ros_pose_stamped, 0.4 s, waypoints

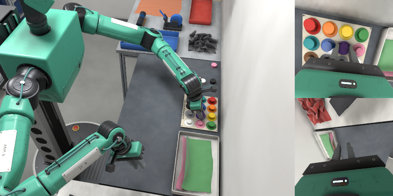R 511 -339 152, 42 1 -91, -91 -1 -42, 20. L 736 53 27, 35 0 -94, 0 -100 0, 31. Base. Camera 637 -817 1092, -13 65 -75, 98 19 0
right_pose: {position: {x: 0.5112, y: -0.3394, z: 0.1516}, orientation: {x: -0.694, y: 0.686, z: -0.153, w: 0.155}}
right_gripper: {position: 0.0199}
left_pose: {position: {x: 0.7356, y: 0.0534, z: 0.0274}, orientation: {x: 0.984, y: 0.001, z: 0.176, w: 0.000}}
left_gripper: {position: 0.0314}
base: {forward: 0.0000, left: 0.0000, turn_left: 0.000}

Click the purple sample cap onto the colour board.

right_pose: {position: {x: 0.5114, y: -0.3394, z: 0.1519}, orientation: {x: -0.693, y: 0.685, z: -0.158, w: 0.160}}
left_pose: {position: {x: 0.7356, y: 0.0534, z: 0.0194}, orientation: {x: 0.985, y: 0.001, z: 0.173, w: 0.000}}
left_gripper: {position: 0.0255}
base: {forward: 0.0001, left: 0.0001, turn_left: 0.000}
